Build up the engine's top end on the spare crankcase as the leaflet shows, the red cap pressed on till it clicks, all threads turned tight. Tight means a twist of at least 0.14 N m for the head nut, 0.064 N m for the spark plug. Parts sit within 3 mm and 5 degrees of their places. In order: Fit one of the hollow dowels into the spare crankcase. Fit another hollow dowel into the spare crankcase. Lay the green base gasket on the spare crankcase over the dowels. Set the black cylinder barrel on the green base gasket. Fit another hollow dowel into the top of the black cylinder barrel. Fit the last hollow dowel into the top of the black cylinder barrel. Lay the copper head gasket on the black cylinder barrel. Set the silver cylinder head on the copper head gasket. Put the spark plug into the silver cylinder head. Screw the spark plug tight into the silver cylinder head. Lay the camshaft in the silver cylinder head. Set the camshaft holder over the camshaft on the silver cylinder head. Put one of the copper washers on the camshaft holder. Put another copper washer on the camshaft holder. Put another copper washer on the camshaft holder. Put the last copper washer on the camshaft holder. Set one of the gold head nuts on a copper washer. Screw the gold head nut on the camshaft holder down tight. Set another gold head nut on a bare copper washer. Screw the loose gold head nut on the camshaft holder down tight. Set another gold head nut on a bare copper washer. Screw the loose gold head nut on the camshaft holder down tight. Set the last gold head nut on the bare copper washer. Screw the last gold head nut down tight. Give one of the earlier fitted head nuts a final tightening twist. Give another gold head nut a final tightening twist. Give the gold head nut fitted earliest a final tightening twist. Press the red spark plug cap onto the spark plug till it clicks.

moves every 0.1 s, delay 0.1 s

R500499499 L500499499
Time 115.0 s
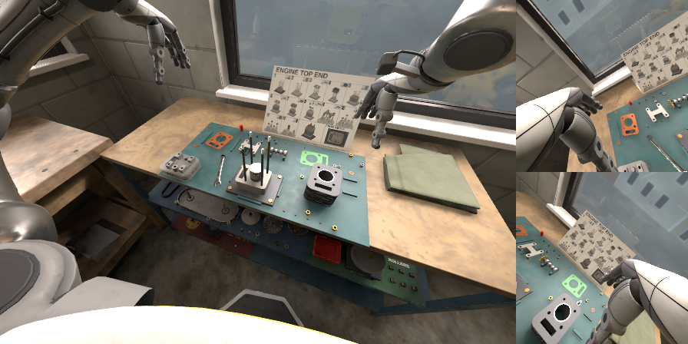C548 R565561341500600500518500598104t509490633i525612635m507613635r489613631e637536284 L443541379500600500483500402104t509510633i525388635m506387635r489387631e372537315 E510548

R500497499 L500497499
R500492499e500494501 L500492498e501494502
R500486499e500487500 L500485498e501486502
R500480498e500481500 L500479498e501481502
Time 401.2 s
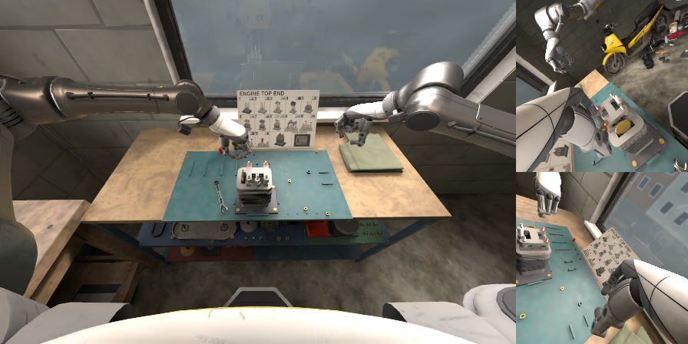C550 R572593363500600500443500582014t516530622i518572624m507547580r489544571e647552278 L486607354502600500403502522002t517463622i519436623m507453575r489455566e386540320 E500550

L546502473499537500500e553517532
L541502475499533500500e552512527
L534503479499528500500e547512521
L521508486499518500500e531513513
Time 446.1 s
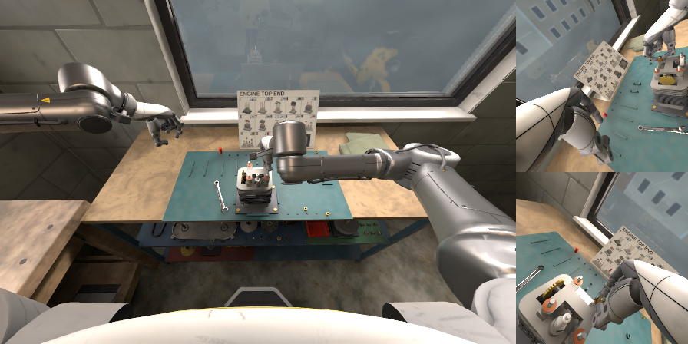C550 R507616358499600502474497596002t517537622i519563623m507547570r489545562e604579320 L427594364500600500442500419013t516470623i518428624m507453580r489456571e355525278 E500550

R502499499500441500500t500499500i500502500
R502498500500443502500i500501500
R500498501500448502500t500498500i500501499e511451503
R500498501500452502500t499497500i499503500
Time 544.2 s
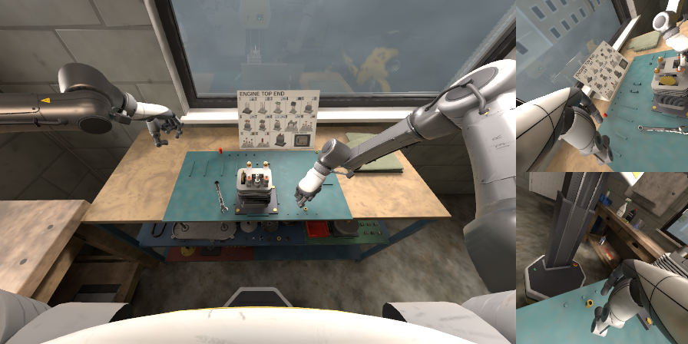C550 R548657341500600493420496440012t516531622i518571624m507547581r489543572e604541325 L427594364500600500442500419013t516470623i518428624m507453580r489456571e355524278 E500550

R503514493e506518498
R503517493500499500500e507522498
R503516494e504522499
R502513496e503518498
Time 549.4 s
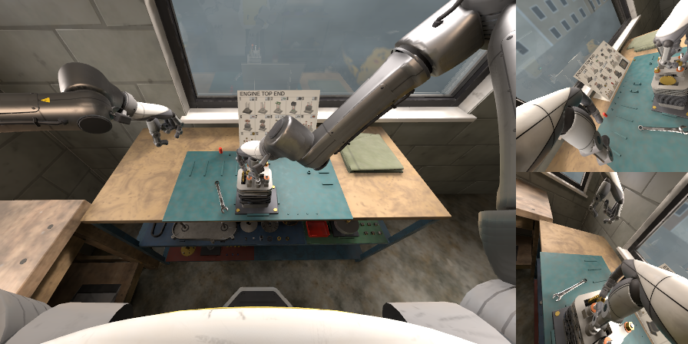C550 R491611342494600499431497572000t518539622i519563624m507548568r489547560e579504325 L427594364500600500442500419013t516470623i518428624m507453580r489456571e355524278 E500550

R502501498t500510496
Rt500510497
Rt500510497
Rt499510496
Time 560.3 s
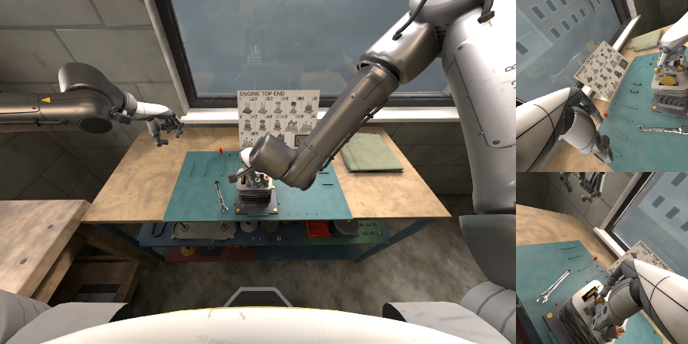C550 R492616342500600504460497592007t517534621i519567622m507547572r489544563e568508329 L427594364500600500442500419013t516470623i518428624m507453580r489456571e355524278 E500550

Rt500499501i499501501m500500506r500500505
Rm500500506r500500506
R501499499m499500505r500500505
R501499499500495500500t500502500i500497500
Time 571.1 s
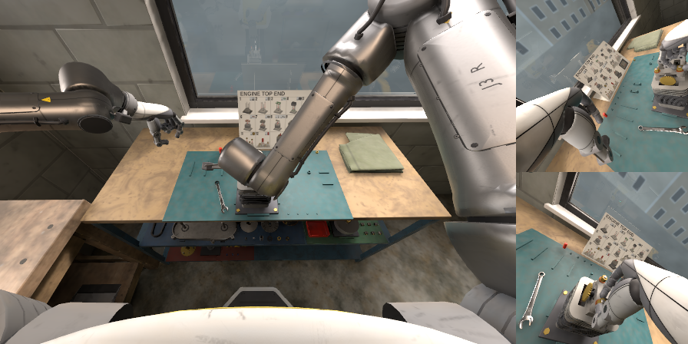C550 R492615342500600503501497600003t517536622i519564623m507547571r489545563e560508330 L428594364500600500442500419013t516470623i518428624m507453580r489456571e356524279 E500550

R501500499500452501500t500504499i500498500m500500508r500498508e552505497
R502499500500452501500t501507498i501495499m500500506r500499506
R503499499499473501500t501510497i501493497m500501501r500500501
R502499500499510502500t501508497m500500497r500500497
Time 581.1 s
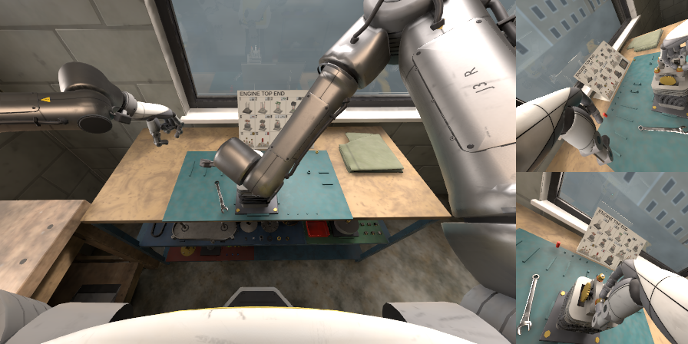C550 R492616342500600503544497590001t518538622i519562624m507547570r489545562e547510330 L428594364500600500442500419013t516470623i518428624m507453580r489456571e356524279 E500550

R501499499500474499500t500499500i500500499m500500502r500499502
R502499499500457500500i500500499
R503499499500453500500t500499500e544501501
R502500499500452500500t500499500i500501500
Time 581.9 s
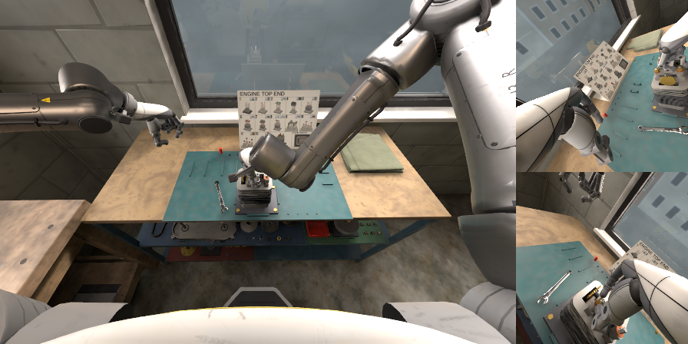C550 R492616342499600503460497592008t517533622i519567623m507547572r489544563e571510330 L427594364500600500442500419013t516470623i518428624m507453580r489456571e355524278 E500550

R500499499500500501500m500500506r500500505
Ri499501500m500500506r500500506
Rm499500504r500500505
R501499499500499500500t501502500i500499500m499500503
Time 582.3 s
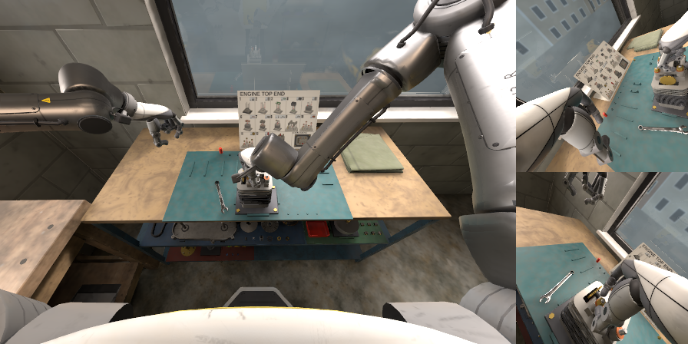C550 R492616342498600503460496591009t517532622i518568623m507547578r489544569e572511330 L427594364500600500442500419013t516470623i518428624m507453580r489456571e356524278 E500550

R501499500500490500500t501505500i501495500
R501499500500481500500t501505500
R502499500500477501500t501505500i500495500e521502496
R502500500500482501500t500502499i500499499
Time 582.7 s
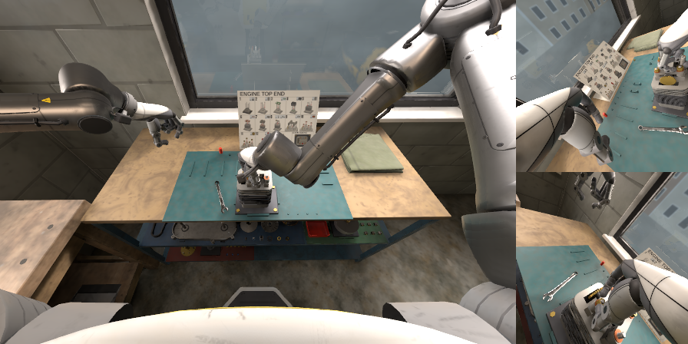C550 R492616342498600503444497583003t517536623i519565624m506547580r489544571e577511329 L428594364500600500442500419013t516470623i518428624m507453580r489456571e356524278 E500550

R501500500500505501500t500504498i500497498m500500498r500500498
R500500499499531500500t501507497i501495497m501500496r500500497e473500505
R499499498500545500500t501507498e456496506
R499499498500548499500t501508498i501495499m500500497r500500497
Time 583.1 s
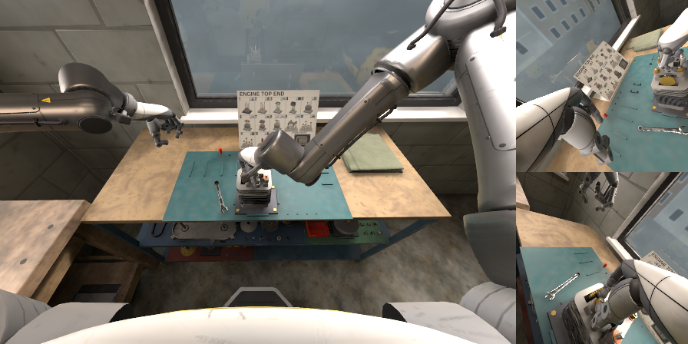C550 R491616342498600502460497592001t518537622i519563622m507547577r489544569e569511330 L427593364500600500442500419013t516470623i518428624m507453580r489456571e355524278 E500550

R500498498501548499500t501508498m500500497r500500497e447496502
R500499498501548499500t501508498m500500497
R500499499501548499500t500508498i500496498m500500497r500501497e451500498
R499499499500541499500t500506498i500496498
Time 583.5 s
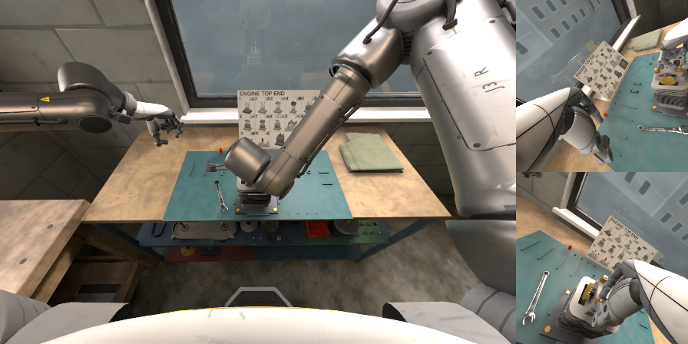C550 R492616342499600503529497596001t518538622i519562623m507547573r489544566e550510331 L427593364500600500442500419013t516470623i518428624m507453580r489456571e355524279 E500550

R500499499500509498500t500502499i500499499m500500501r500500501
R501499500500474499500t500499500i501500500
R502499500501457500500i501500500e535498502
R503499499501453500500t500499500i500501500
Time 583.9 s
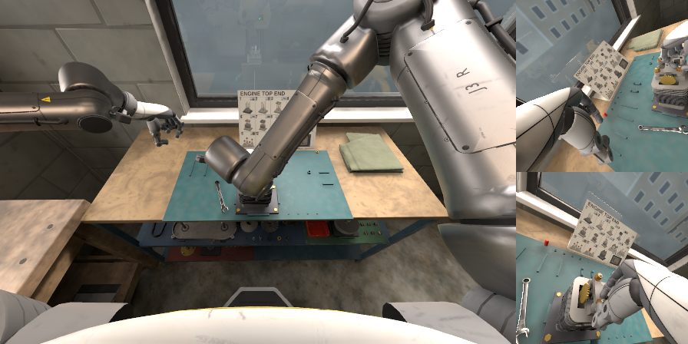C550 R492615343500600503527497596002t517536622i519563623m507547574r489544566e555510331 L428594364500600500442500419013t516470623i518428624m507453580r489456571e356524279 E500550

R502499499500452500500t500499500e549502499
R502500499500452501500t500501500i499499501m500500507r500500505
R502500499500452501500t501504499i500499500m500500506e552506495
R503500500499459501500t501507498i501496498m500501503r500500502
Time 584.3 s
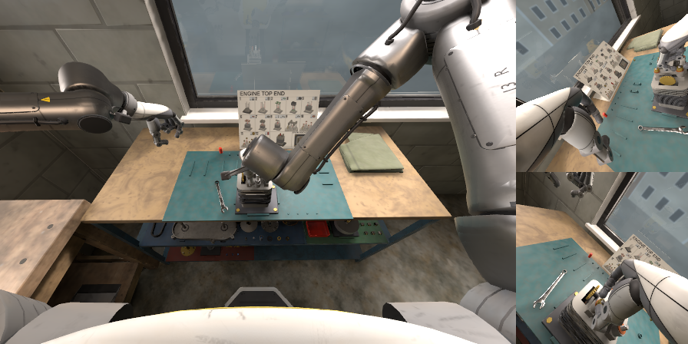C550 R491615342499600503459496591003t517535623i519564624m507546577r489544569e574511330 L428593364500600500442500419013t516470623i518428624m507453580r489456571e356524279 E500550

R502499500499491501500t501509497i501493496m500500497r500500497
R501499499499526502500t501508497i501494497e480501504
R499499499500544501500t501507498m500500497r500500497
R499499498500548500500t501507498i501494498m500500497r500500497e450497505
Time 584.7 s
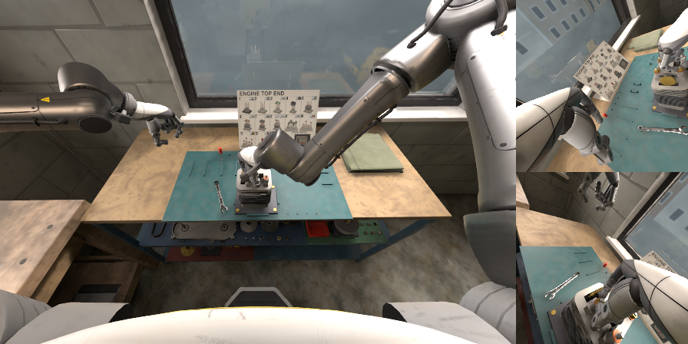C550 R491616342498600502460497592001t518538622i519562622m507546576r489544567e569511330 L427593364500600500442500419013t516470623i518428624m507453580r489456571e355524278 E500550

R500498498501548499500t501508498m500500497
R500499499501548499500t501508498m500500497r500501497e448498500
R500499499500548499500t501508498m500500497r500501497
R499498498500541499500t500506498i500496498r500500498
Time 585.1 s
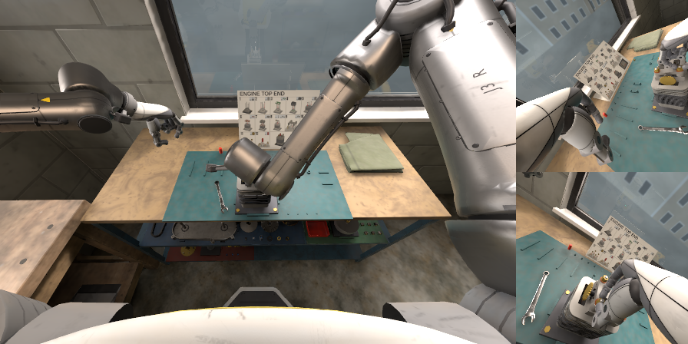C550 R492616342499600503529497596001t517537622i519562623m507547573r489544564e550510331 L427594364500600500442500419013t516470623i518428624m507453580r489456571e355524279 E500550

R500499499501509499500t500502499i500499499m500500501r500499501
R501499500501475499500t500499500i500500499r500499502e515496500
R502499500500457499500i501500500
R502499499500453500500t500499500i500501500e543500501
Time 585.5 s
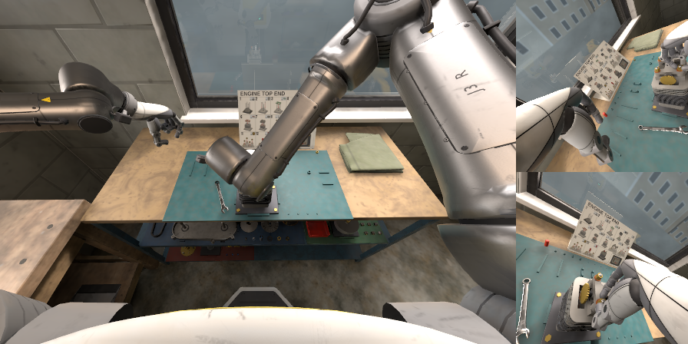C550 R492616342500600503527497596002t517536623i519563623m507547573r489544564e554510331 L428594364500600500442500419013t516470623i518428624m507453580r489456571e356524279 E500550

R503500499500452501500i500501500
R502499499500452501500t500502499i499500500m499500507r500500507e553505497
R502499499500453501500t501506498i500497499m499500506r500500506
R502499500500459501500t501509498i501494498m500501501r500501501
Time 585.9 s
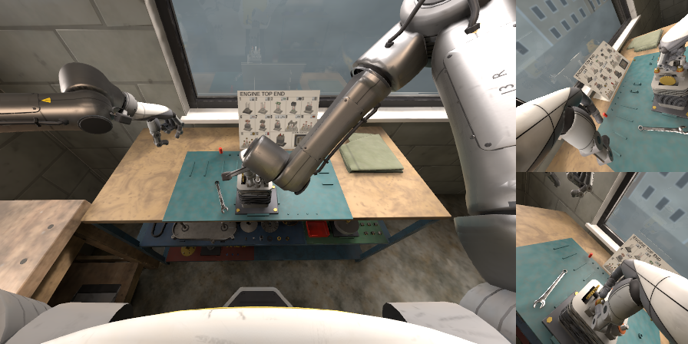C550 R491616342499600503459497591003t517535622i519564623m507546576r489543568e574511330 L428594364500600500442500419013t516470623i518428624m507453580r489456571e355524279 E500550

R502499500499491501500t501509497i501493497m500500497r500500497e512503498
R501499500499526501500t501508498r500500497e478499504
R499499499500544501500t500507498m500500497r500500497e457497506
R500499499500548500500t500507498m500500497r500501497
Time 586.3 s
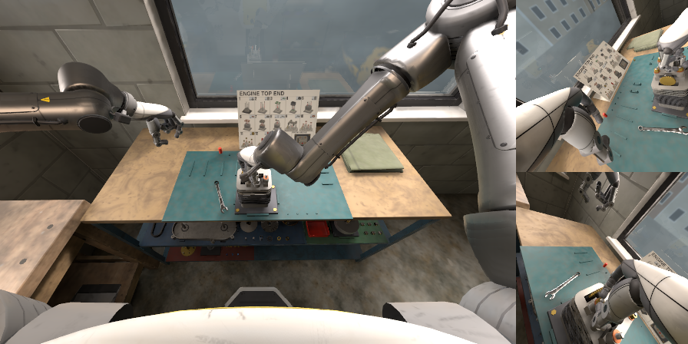C550 R491615342498600502460497592001t518538622i519562623m507546575r489544567e569511330 L427593364500600500442500419013t516470623i518428624m507453580r489456571e355524278 E500550

R500500499500548500500t501508497m500500497e447498502
R501500499501548499500t501508497m500500497r500501497
R501499499501548499500
R501499498500542499500t501506498i501496498m500500498e462504498
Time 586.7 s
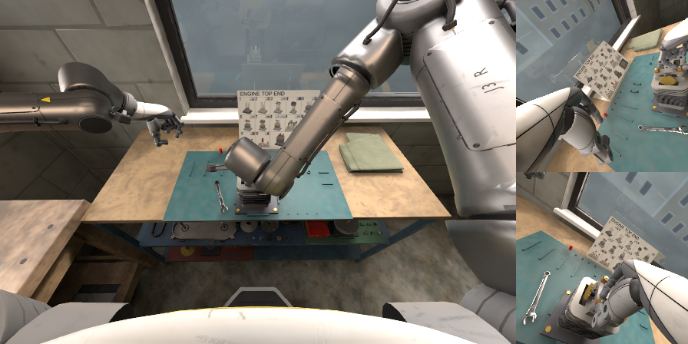C550 R492615343499600503528497596001t517537622i519562622m507547571r489545563e551511331 L428594364500600500442500419013t516470623i518428624m507453580r489456571e356524279 E500550

R502500498500510499500t500502500i500499500m500500501r500500501
R503500498501474499500t500499500i500501500
R504499499500456499500t500498500e536499502
R504499499500452500500t500498500i500501500e545501501
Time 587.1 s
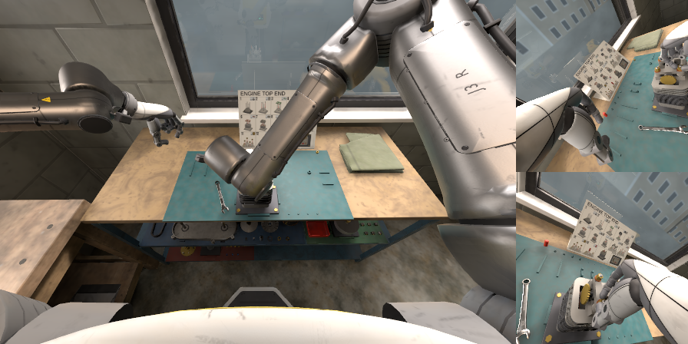C550 R492615342501600503528496596002t517537622i519563623m507547571r489545563e555510331 L428594364500600500442500419013t516470623i518428624m507453580r489456571e356524279 E500550

R502500499500452501500t500499500i500501500e551503500
R501500499500455501500t499497500i499503500
R501500499500470501500
R502499499i500503500m500500501r500499501
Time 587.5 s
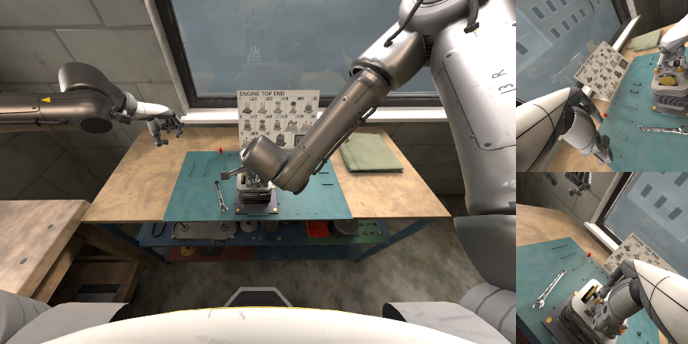C550 R491616343499600503465497593006t517534622i519565623m507547572r489545563e571511330 L427594364500600500442500419013t516470623i518428624m507453580r489456571e355524278 E500550

Ri500502501m500500504r500499504
Ri500502501m500500506r500499506
Rm500500506r500499506
Rm500500504
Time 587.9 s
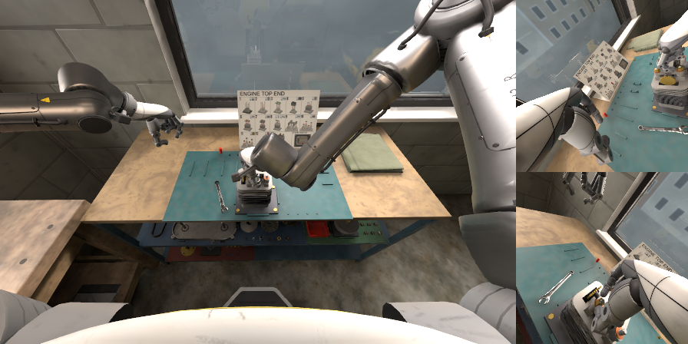C550 R492615343498600503460497592009t517532622i519568623m507547576r489544568e573512330 L427594364500600500442500419013t516470623i518428624m507453580r489456571e356524278 E500550

R501500499500503500500i499501500
R501501499500508500500m500500502r500500501e488498501
R500500498500509500500t500504500i500497500
Rt501505500i501495500
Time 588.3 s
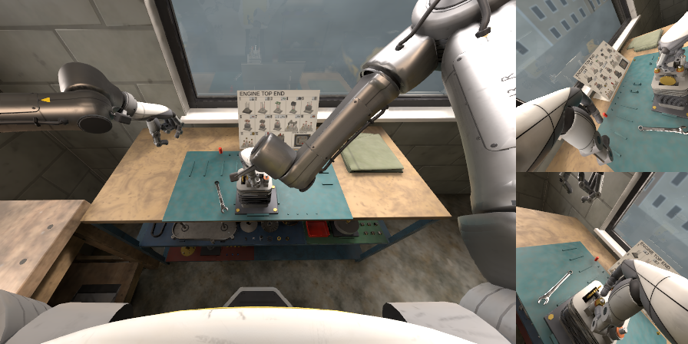C550 R491616343498600503467497594009t517532622i518569624m507546580r489543571e569511330 L427594364500600500442500419013t516470623i518428624m507453580r489456571e355524278 E500550

Rt501505500
Rt501505500i501495500
Rt500500499i500495500
Rt500499500i500495500
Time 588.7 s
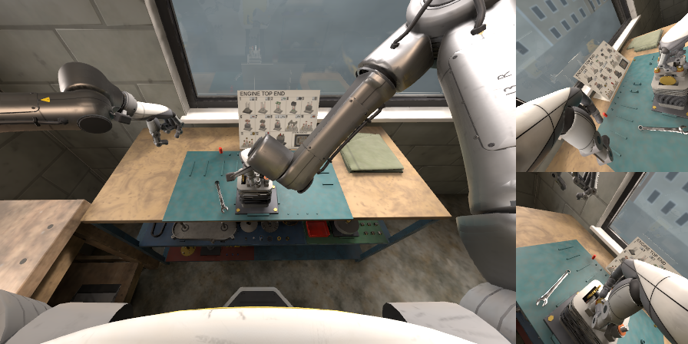C550 R492616342498600503469497595002t517537623i519563624m507546580r489543571e569511330 L428594364500600500442500419013t516470623i518428624m507453580r489456571e355524279 E500550

R501500499t500504499i500498499
Rt501510498i501494497m500500498r500500498
Rt502514495i502491494m500500496r500500497
Rt501513495i502490494
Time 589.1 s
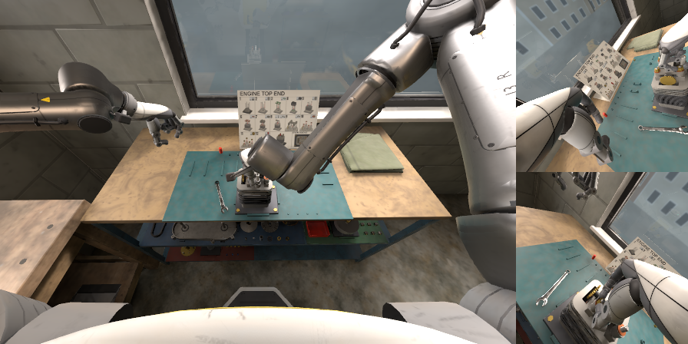C550 R492616342498600503469497595001t517537622i519562624m507547579r489543570e569511330 L428594364500600500442500419013t516470623i518428624m507453580r489456571e356524278 E500550

R501499499500506500500t501513495i502489494m500500496r500500497
R501499499500516500500t501513496m500500497r500500497
R501499499501522500500t501513496m500500497r500500497
R501499499501524500500t501513496m500500497r500501497e472498501
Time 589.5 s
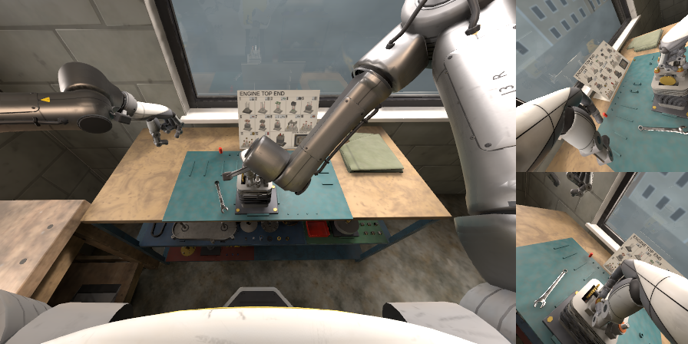C550 R492616342499600503483497599000t518538622i519562623m507547574r489543566e564512331 L427594364500600500442500419013t516470623i518428624m507453580r489456571e355524278 E500550

R501499499500525500500t501513496m500500497r500501497
R501499499500526499500t501513496m500500497r500501497
R500499499500525499500t501513495m500500497r500501497
R500499499500525500500t501513495m500501497e475501499
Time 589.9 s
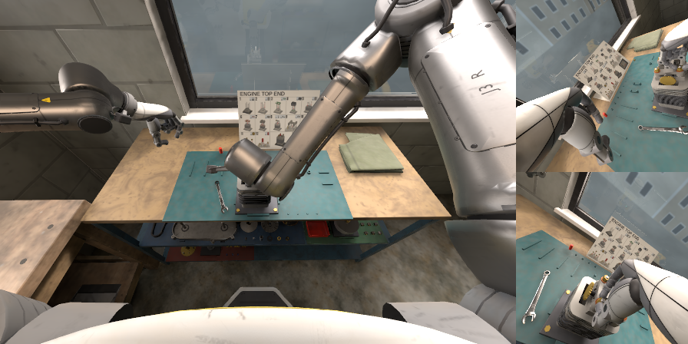C550 R492616342500600503519497598000t517538623i519562623m507547571r489545563e553511331 L428594364500600500442500419013t516470623i518428624m507453580r489456571e356524279 E500550

R501499499500526500500t501513495i502489495r500501498
R501499499500525499500t501513495m500501499r500502499
R501499498500525499500t501510497i502492497m500501499
R502500498501525500500t501507498i501495498
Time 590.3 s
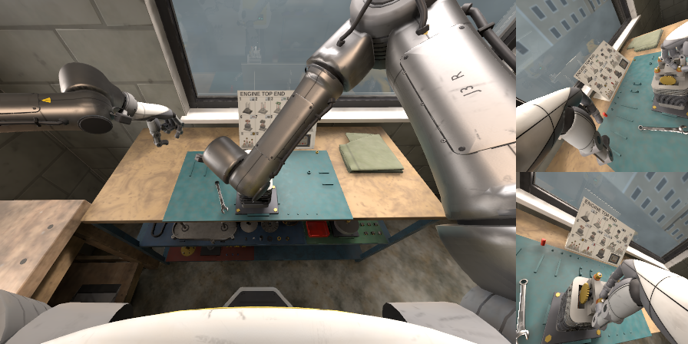C550 R492616342502600503553497585001t518538623i519562624m507548568r489546560e545512331 L428594364500600500442500419013t516470623i518428624m507453580r489456571e356524278 E500550

R502500498501519500500t500507498
R502500498500510500500t500508497i500494497
Rt500504499i500497499
R503499497500500500500t500499500i501500500
